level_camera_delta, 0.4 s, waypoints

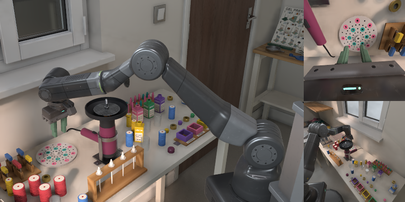R -335 721 1129, -9 99 10, -64 2 -77, 31. Base. Camera 831, 1 46 89, 100 -2 0

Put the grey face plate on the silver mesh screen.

R481559498501524504500 B500500500
